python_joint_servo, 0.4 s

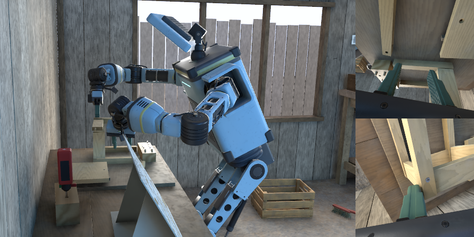R joints 114 33 -84 88 -82 78 58, 561 -103 971, 3 33 -94, 6 94 33, 0. L joints 87 56 -60 105 102 -80 120, 471 218 925, -8 -52 -85, 97 -23 5, 48. Torso joints 416. Base. Camera 614 1930 1405, -21 -96 -21, -98 21 2
right.servo_j([1.985, 0.570, -1.466, 1.538, -1.430, 1.364, 1.021])
right.gripper.move(0.000)
left.servo_j([1.513, 0.984, -1.051, 1.840, 1.778, -1.405, 2.092])
left.gripper.move(0.048)
torso.move(0.416)
base.move(0.000, 0.000, 0.000)

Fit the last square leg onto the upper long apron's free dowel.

right.servo_j([1.985, 0.569, -1.466, 1.537, -1.430, 1.364, 1.021])
left.servo_j([1.529, 1.092, -1.124, 2.069, 1.590, -1.542, 2.159])
